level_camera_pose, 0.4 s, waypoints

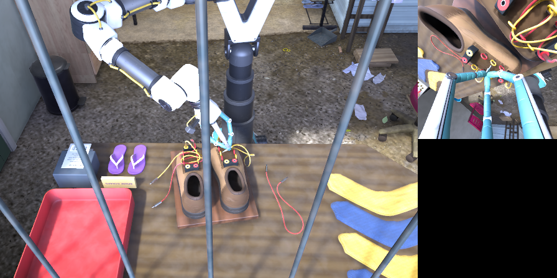R 45 906 836, 40 92 -3, -31 16 94, 1, tips 0 -9 198, 3 3 199, -6 4 198. Base. Camera 1835, -1 72 69, 100 2 0
R511727459540592497469516594001t500500500i500500500m500500500 B500500500

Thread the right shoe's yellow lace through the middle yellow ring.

R509729458539592495472517595000t500505498i494495497m505497497
